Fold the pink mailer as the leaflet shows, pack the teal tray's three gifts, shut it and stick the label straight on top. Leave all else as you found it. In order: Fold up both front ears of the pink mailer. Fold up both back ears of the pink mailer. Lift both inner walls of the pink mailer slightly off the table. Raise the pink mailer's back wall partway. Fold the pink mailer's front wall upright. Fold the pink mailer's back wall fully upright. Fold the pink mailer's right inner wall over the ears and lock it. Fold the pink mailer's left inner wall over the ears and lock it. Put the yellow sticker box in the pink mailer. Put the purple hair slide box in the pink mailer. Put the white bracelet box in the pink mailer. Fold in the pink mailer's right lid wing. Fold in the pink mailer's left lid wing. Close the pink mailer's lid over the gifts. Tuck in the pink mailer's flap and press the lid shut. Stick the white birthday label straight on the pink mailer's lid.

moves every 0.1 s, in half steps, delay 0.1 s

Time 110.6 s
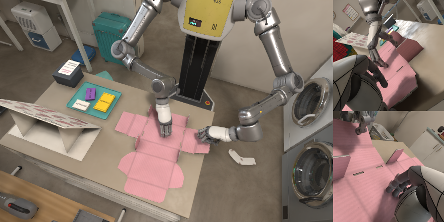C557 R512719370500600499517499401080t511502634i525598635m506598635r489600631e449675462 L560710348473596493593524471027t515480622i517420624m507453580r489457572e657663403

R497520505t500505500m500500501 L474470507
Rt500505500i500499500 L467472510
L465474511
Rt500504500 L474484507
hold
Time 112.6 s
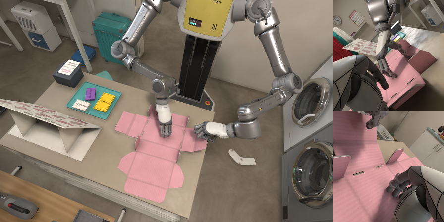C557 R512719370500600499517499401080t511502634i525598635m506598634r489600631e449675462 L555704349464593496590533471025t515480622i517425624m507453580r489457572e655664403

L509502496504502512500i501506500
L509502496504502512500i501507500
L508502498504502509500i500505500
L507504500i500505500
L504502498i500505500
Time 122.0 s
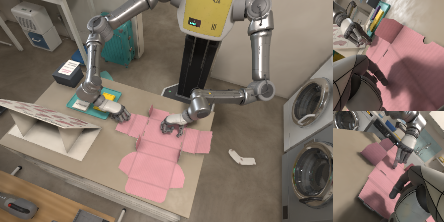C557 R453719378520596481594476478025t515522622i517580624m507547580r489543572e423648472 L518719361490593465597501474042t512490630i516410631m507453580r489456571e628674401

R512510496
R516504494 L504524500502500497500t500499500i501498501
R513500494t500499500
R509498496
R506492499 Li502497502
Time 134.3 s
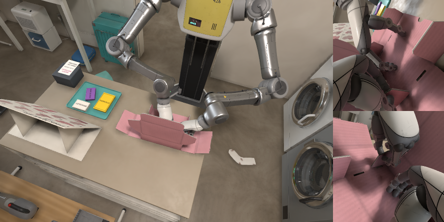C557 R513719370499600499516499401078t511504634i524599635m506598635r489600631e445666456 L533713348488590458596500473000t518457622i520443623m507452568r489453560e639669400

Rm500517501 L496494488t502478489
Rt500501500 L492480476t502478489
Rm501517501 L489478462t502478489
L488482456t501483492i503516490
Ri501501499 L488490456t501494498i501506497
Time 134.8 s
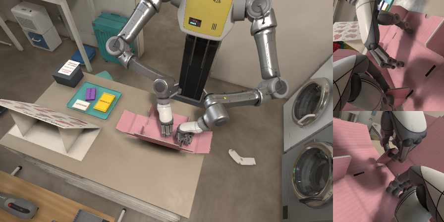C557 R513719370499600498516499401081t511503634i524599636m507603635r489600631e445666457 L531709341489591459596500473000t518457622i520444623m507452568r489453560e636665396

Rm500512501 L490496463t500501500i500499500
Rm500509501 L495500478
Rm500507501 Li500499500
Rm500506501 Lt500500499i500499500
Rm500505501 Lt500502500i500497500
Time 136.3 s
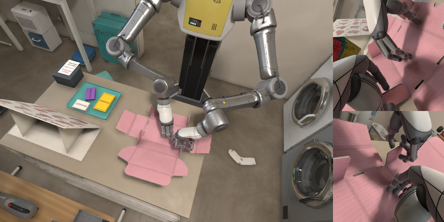C557 R513719369499600499516499401084t511502634i525599636m506604635r489600631e445666456 L530708336489591459596500473015t516471622i518427624m507453580r489456571e633663394

R497524508t501518500i500491500m500495500 L500458507m500499501
R497514508t501521500i500489501 L501478503t500501500
R498500506t501520500m500494501e496492500 L500494500
R498488503t500513500i500493501m500495501
R498482499t499500500i500498500m500495500 L506492520t500498499i500502499m500500499
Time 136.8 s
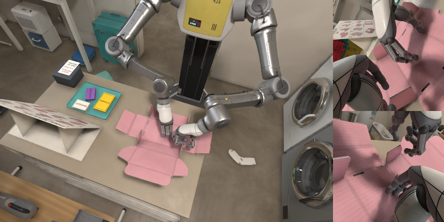C557 R513718370500600500516500401061t513518634i525591636m506600635r489600631e444665456 L530703337489591459596500473018t516473622i518425624m507453581r489456571e634661393

R497482493t498486500i500507499m500498500r500497500 L515480555t500495499i500506498m500500498r500500499
R498488489t497484500i500509499m500501500r500500501 L523470579t500499499i500502499m500501500r500501500
R497492486t498488499m500503500r500501500 L524468584t500496499i500504499m500500499r500500499
R495494485 L523474583t500500501i500500501m500500501r500500501
R494496484 L523482583t500498500i500502500r500499500
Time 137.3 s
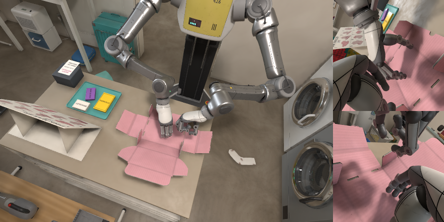C557 R512715367500600500516500401079t511503634i525599636m506599635r489600631e444662454 L535696354488590459596500473012t516469621i518429623m507453579r489457571e645663397

R494496484 L522494585t500494499i501507498m500500498r500500498
R495496485 L522510588t500500501i500501500m500500501r500500501
R495496485 L523522586t500501501i500498501m500500501r500500501
R495496485 L523528583
R498496489 L518524564
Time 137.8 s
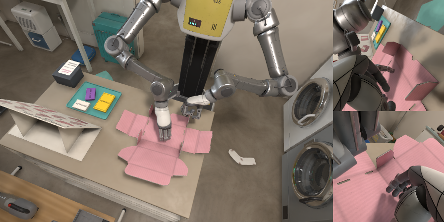C557 R511714362500600500516500401080t511503634i525599636m506599635r489600631e445661452 L541699376488590459596500473011t517469622i518430624m507453580r489456572e654670407

R499498494 L507514533
L501504510
hold
hold
hold
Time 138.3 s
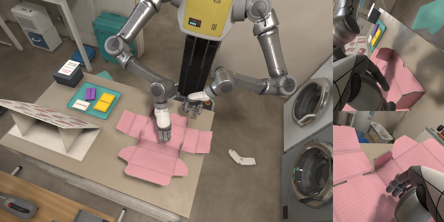C557 R511714361500600500516500401080t511503634i525599636m506599635r489600631e446660451 L542700380489591459596500473012t516469622i518429624m507453580r489456572e655672409

hold
R500498504 L500498504
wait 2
L501498503
hold
R499502502 L501502503
R499514502500498500500 L500522504500498500500
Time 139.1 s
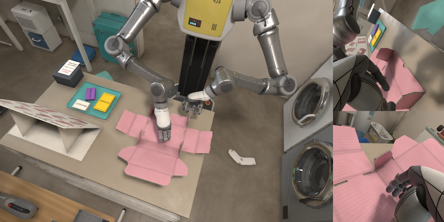C557 R510714361500600500516500401080t511503634i525599636m506599635r489600631e445661451 L542700381489591459596500473012t516469622i518429624m507453580r489456572e655672409

R498526503 L498544506e495530523
R498530503498498499500 L500552504
R499526502 L501546503t501498500i500502500
R499524502 L501538503t500498499i500502499
R498528503 L499530502t501492498i501507497m500500498r500500498
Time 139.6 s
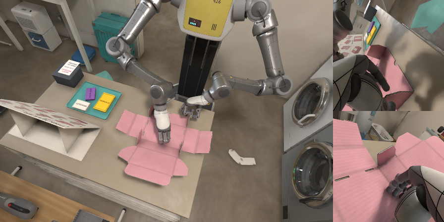C557 R510719361500600499517499402080t511502633i525599635m506598635r489600631e446663452 L542712381489591459596500474010t517468622i518430624m507453580r489456572e655678414

R498530503 L500518500t500499500i500502500m500499500r500501500
Rt500502501m500502501 Lt500496499i500504499m500500499r500500499
Ri500501500 Lt499502501i499499502m500500501r500500501
Rm501503502 Lt500500501i500500501
Rm501504502 L497500498t500497501i500503501
Rt501504501i500502500m501505502 Lt501496500i501505500
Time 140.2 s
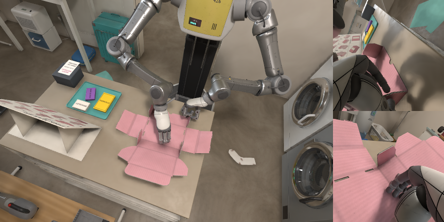C557 R510719361500600499518499402080t510501634i525598635m506597635r489600631e447663452 L543714381489591459597500474005t517465622i518433624m507453579r489456571e655679415

Ri500503500 L497498501t501495500i501505500
Rm501506502 Lt501495500i501505500
Rt501505500 Lt500500499i500505500
Rm501507502 Lt500501500i500505500
Rt501506500i500499500 Lt501498499i500501499
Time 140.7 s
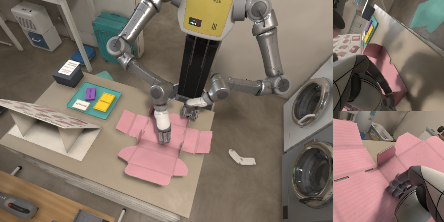C557 R510719360500600499517499401081t510501634i525601636m506597635r489600631e447663452 L542714381489591459597500474000t518461622i519441624m507453580r489456571e654679415

Rm501508502 L498500499t501491498i501505497m500500499r500500499
L497494493t502483494i503512492m500500497r500500497
Rt501507501i500499500m501508502 L494486487t503477489i504518488
Rm500509502 L491480480t503476488i502518488m500500497r500500497
Rt501507501 L491480473t503476488i500519487m500500497r500500497
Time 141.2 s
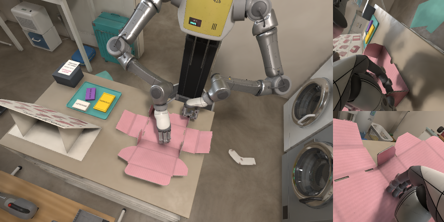C557 R510719361500600499517499401081t511501633i525600635m507597635r489600631e447663452 L542713380489591459597500474000t518458622i522445622m507452577r489456569e653677413

Rt501507501m500509502 L490480463t503476488i503518488m500500497r500500497
Rt501507501m501509502 L489480457t503476488m500500497r500500497
L487484454t503476488m500500497r500499497
Rt501504501m503506502 L485492453t503476488m500500497r500499497
R498532506t500502500 L486502451t503476488m500500497r500499497
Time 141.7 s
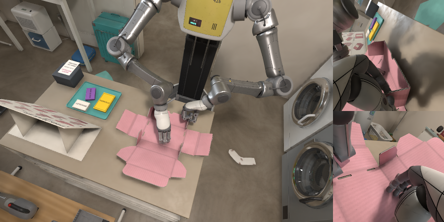C557 R510718361500600499516499401078t511506634i525599635m505602636r489600631e447663452 L539709371489591460596500474000t518458622i520444622m507452573r489456564e650673407

Rm503504501 L488510452t503476488m500500497
Rt500501500m504503501 L490520456t503476488m500500497r500499498
Rt500499500 L491526461t503476489m500499497
Rm504502501 L494528472t503476489r500498499
Rt500499501 L497528482t503476489
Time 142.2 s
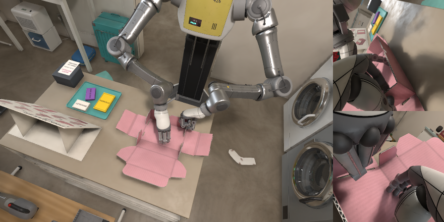C557 R510718361500600498516499401079t511506634i525599635m506603636r489600631e447663452 L536711361489591459596500474000t518458622i520444622m507451568r489454561e646671403

Rt500499501m502500501 Lt503476489
Rt500499501 Lt503476488
Rt500499500m501498501 L501510503t503476488
Rt500498500m501497501 Lt503476489
Rm501496501 Lt503476489
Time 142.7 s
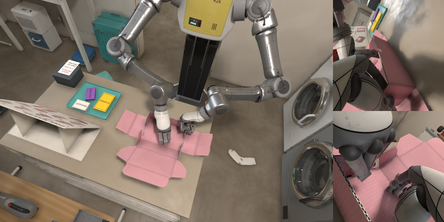C557 R510718360500600499517499401080t511504634i525599635m508604635r489600631e447663452 L536712359488591459597501474000t518458622i520444622m507451567r489453560e645671403

Lt503476488
R496530510t500498500m500495501 Lt503476488
R496522510t500497500m500494501 Lt503476488
R496514510m500493501e496498502 Lt503476489
R497504508m500492501 Lt503476489
R496488510503500499500m499491501 Lt503476488
R492458512513500501500m499490501 Lt503476488
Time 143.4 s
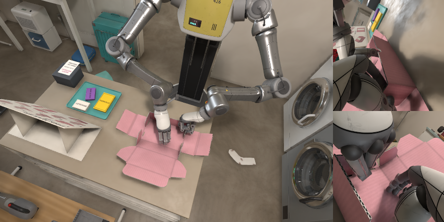C557 R510718361500600500517500401081t511502634i525599635m507598636r489600631e446662452 L536713359488591459596500474000t518458622i520444622m507451567r489453560e646671404

R490430512524500503500t500501500m499497500 Lt503476488
R494426517530500505500m500503499 Lt503476488
R501442529530500505500 Lt503476488
R509468546530498505500m500503499 Lt503476488
R514492556527498506500m500502500 Lt503476488
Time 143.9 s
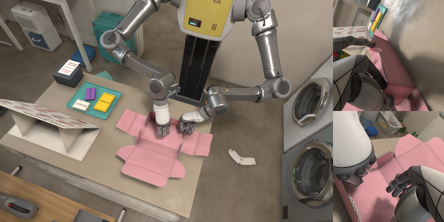C557 R509704368496597523517523404079t511503634i525599635m507598635r489600631e443648445 L536713359488591459596501474000t518458622i520444622m507451567r489453560e646671404

R509502541517500504500 Lt503476488
R504500517 Lt503476488
Lt503476488
Lt503476488
Lt503476488
Lt503476488
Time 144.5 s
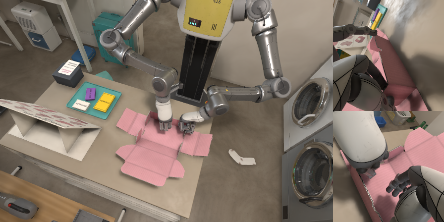C557 R510704374495595530516531406080t511503634i525599635m507599636r489600631e444647444 L536713359488591459596501474000t518458622i520444622m507451567r489453560e646671404

R502500501 Lt503476488
Lt503476488
R500500500 Lt503476488
Lt503476488
Lt503476488
Lt503476488
Lt503476488
Lt503476488
Lt503476488
Lt503476488
Lt503476488
R499504502 Lt503476488
R500524500503508499500 Lt503476488
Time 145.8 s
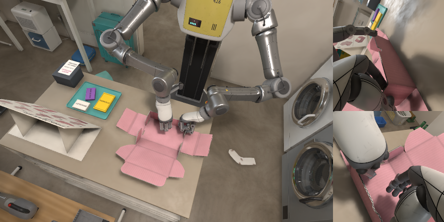C557 R510704373495595530516530406080t511503634i525599635m507599636r489600631e444647444 L536713359488591459596501474000t518458622i520444622m507451567r489453560e646671404

R502544497504512500500e517520496 Lt502476488
R500548496502510501500e517520496 Lt502476488
R499542494 Lt502476488
R496532495 Lt502476488
R496524495 Lt502476488
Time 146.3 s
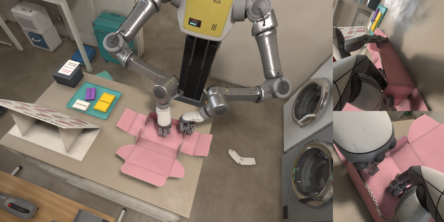C557 R511715372497595532511532406079t511503634i525598636m507598635r489600631e447652444 L536713359488591459596500474000t518458622i520444622m507451567r489453560e646671404

R498522499 Lt502476488
R497524501i500504500 Lt502482492i503514492
R497524505m500504500 L501506503t500494498i501505498
Rt501505500i500507499 L501498503t500501500i500499500
Rt501506500i501509499m500506500 L501474503
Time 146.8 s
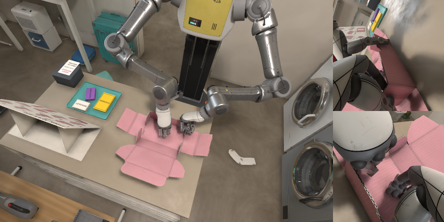C557 R511715371497596529511529405079t510499633i524594635m506596635r489600631e447653444 L536712359489591459597500474000t518459622i520444623m507451567r489453560e646671403

R497522505t501507501i501510500 L501450498t500499500i500501500
Ri501511500m500507501 L506438480500502500500t500499499i500501499
Ri501512500m500507501 L511442460500504500500t500501499i500499499
Ri501513499m500507501 L512444448500504500500t499506500i499493500m500500502r500502504
Ri501514499 L513444446500506500500t498509500i498489501m500502508r500501505
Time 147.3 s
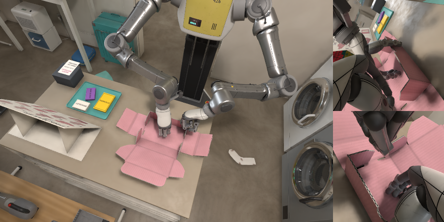C557 R511715371497596528511529405077t511502634i525594636m506597635r489600631e447653444 L538698353488590459596500472000t518461622i520441622m507451568r489454561e647661397

Ri501515499m500508501 L513444446501506498500t498511500i498487501m500501505r500501506e494456472
Rt501504500i501516498 L512448451501506498500t498511500i498487501m500501507r500501506e493460477
Ri501517498 L505468470t498512500i498488500m500500506e495474485
Ri501518497m500508500 Lt498512501i499489500r500502504
Ri501519497 L501500498t498510503i499490503m500500503
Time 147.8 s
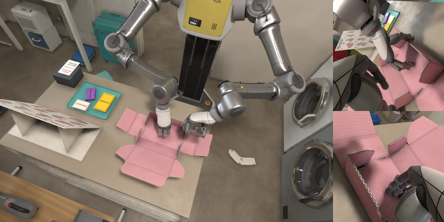C557 R511715371497596528511528405075t511504634i524594636m506598635r489600631e447653445 L540688344487591460595500468022t515476622i517423623m507453578r489456569e646653392

Rt500502501i501520497m500509501 Lt499505502
Ri502521496 Lt500503502m500500501
hold
Ri502522496 L498504496
Ri501520496 L499506494
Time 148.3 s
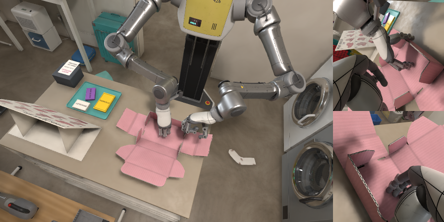C557 R511715371497596528511528405081t511504634i525602635m506600635r489600631e447653445 L540688343487591460595500468034t514484625i516415626m507453580r489457571e646653392

Rt500502500
Rm501506500
Rt500501500i501508498
Ri500506498m501505500
Ri500504499m501504501
Rt500501500i500503499m501503501 Li500499501
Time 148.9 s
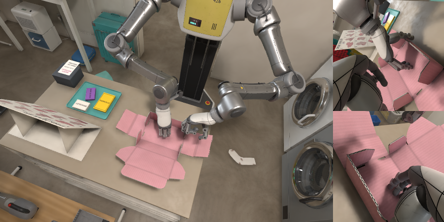C557 R511715370497596527511527404085t511503634i526607634m506602635r489600631e447653445 L540689343487591460595500468035t514484625i516415626m507453580r489457571e646653392

Ri500501500 Lt499504504i501493505m499500510r500501504
Ri500500501m501503501 Lt497513508i504484509m498491531r499500524
Ri499499501 Lt496519508i506478507m499462549r498474552
Ri499498501m501503501 Lt496520503i507485503m500439542r498446554
Ri499497501 Lt498512500i505494501m501446522r500433533
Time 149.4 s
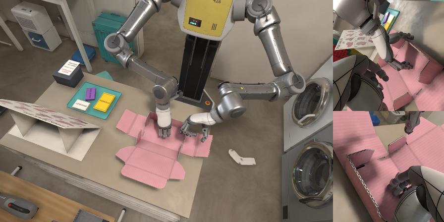C557 R511715370497596527511527404084t511503634i526606634m506600635r489600631e447653445 L540689343487591460595500468082t510503634i522391635m505419631r487435623e646653392

Ri499496501 Li503496499r501461510
Ri499494501m501503501 Lt500503500m501489500r501482498
Ri499493501 Lr501492498
Ri499492502m501503501 Li500499500
Ri499491502 L497500501502498501500
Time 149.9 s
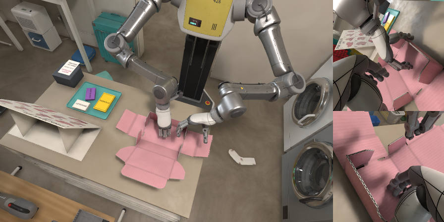C557 R511715370497596527510527404083t511502634i526605635m506599636r489600631e447653445 L540689343487591460595500468104t509510633i525387634m507387636r489388631e646653392

Ri499490501 L497502501505494503500
Rm502503500 L494504501510486506500e501506503
Ri498488501 L491508504519478512500e502508504
L488510507526468519500e505512508
Ri498487502 L486512507533460523500e507516512
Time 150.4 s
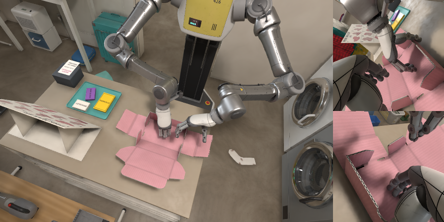C557 R511715370497596527510527404083t511502634i525604634m507599635r489600631e447654445 L539690344484594470598511484104t509510633i525387635m507387636r489387631e647655394

Rt500503501i498486502 L484510506539456528500e506520513
Ri498485502 L481510507549452531500e506524516
Ri498484501 L480508506554448534500e508524517
Rt501505500i498483501m500503500 L480506506558448539500e510524518
L480502506561450542500e510526521
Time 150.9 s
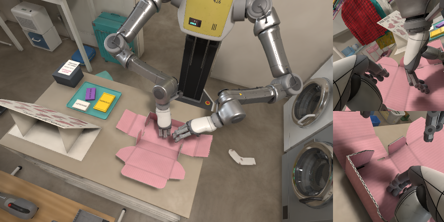C557 R511715370497596527511527404077t511502634i523590636m508600634r489600631e447654445 L533693347463593502586534538104t509510633i525387635m507387636r489387631e650660398

Ri501503500m499502502 L483498504563452543500e509526523
Ri501510500 L485492502563456543500e509526523
Ri501510500 L490492501563460543500e510524521
Ri501510499m499501503 L494490498560466543500e509522520
Rt500502501i501511499 L498490499555472540500e507520519
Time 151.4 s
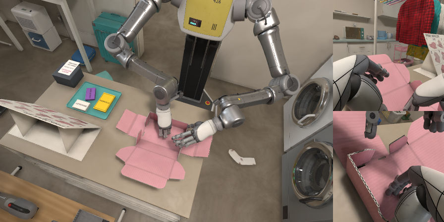C557 R511715370496596528511528405076t511504634i524592636m507601634r489600631e447653444 L529689348426562527550524583104t509510633i525387635m507387635r489387631e653667403

Rt500501501i502511499m498500504 L501490498549476534500e506516516
Ri501510499 L501490498541482529500e504512512
Ri501510499m498499503 L501494498533486523500e504510509
R494524510 L501496498523490517500
L501498498512494510500
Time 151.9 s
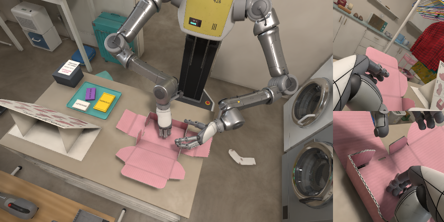C557 R511715370496596527511527404081t511502634i525600635m507600635r489600631e447653445 L529686347410532530533503594104t509510633i525387635m507387636r489387631e654670407

hold
L497500501502500501500
Rt500503500m499499503
hold
Rm499498502
Ri500504499
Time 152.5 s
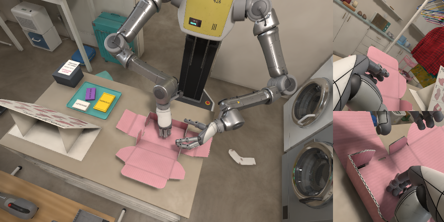C557 R511715370496596527511527404081t511503634i525601635m507600636r489600631e447653445 L529686347409529530532502595104t509510633i525387635m507387636r489387631e654671408

L498498503
Rt500502499i500503499
hold
Ri500502500
hold
Ri500502500m498498502
Rt500500501i500501500 L488516490
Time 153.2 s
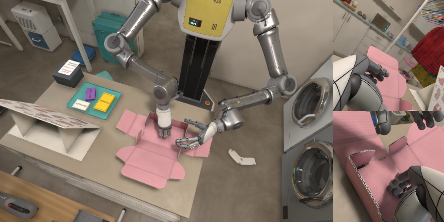C557 R511715370497596527511527404080t511504633i525601635m507600635r489600631e447653445 L529686348409529530532502595104t509510633i525387635m507387636r489387631e654671408

L472546470
Ri500500501 L470550465
L482528479
Rm499498502
hold
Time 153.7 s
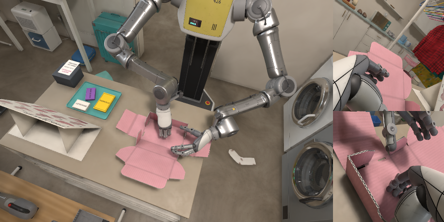C557 R511715370497596527511527404081t511502634i525600636m506599636r489600631e447653445 L524694342409529530532502595104t509510633i525387635m507387635r489387631e649667402

hold
Ri500499500
L496504500
Ri499499500 L495526490
Rm500499501 L496546483
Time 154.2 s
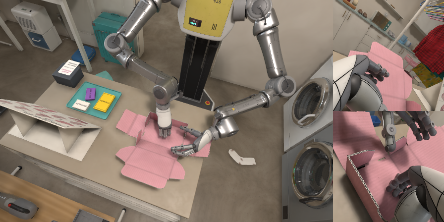C557 R511715370497596527511527404081t511502634i525601635m506599636r489600631e447654445 L524695342409529530532502595104t509510633i525387635m507387636r489387631e648666401

Ri499498500 L503542495499498497500
L506524516
Ri499498500 L509504534
Rt500503501m500500501 L509488539
Rm500500501 L509486539
